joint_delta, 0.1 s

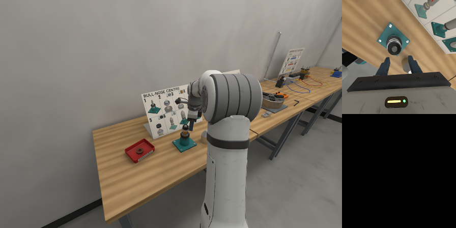R joints 14 20 95 0 60 104, 585 -132 147, 9 -2 -100, 88 -46 9, 51. Torso joints 455. Camera 10 130 609, 82 -20 -53, -24 -97 0

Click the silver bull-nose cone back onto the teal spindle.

R523490533501444250529
